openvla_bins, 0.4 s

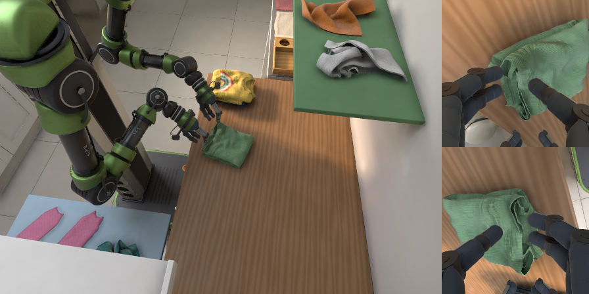R -81 -32 1044, 38 53 75, -81 -20 55, 28, tips 0 -23 146, 12 22 147, -12 22 147. L -28 -124 1098, 28 70 65, 65 36 -67, 28, tips 0 23 146, 12 -22 147, -12 -22 147. Base. Camera 1766, 0 -51 -86

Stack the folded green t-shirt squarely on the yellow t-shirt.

141 131 123 135 116 135 60 128 127 128 128 129 128 128 128 128 141 132 122 136 116 135 60 128 129 128 128 128 128 128 128 128 128 128 128
